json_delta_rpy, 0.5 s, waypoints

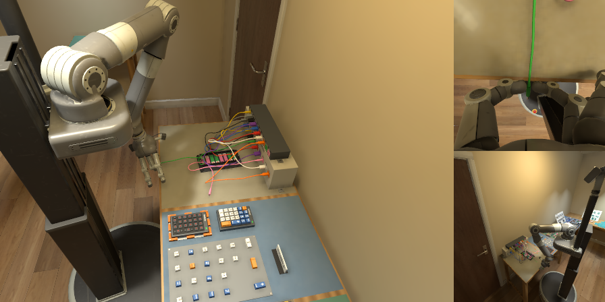R 243 180 801, 29 -9 -95, -20 -98 3, 9, tips 0 -17 157, 30 125 156, 0 15 160, -30 125 157. Base. Camera 150 -727 1716, 33 66 -68, 92 -39 7

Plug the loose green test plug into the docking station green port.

{"arm": {"position": {"x": 1.2, "y": -0.8, "z": -2.2}, "grip": 0.00, "thumb": {"thumb_x": 0.0, "thumb_y": 2.5, "thumb_z": -1.5}, "index": {"index_x": 0.0, "index_y": -3.6, "index_z": 3.1}, "middle": {"middle_x": 0.0, "middle_y": -5.0, "middle_z": -2.7}, "ring": {"ring_x": 0.0, "ring_y": -4.1, "ring_z": 3.6}}, "base": {"forward": 0.2, "left": 0.0, "turn_left": 0.0}}
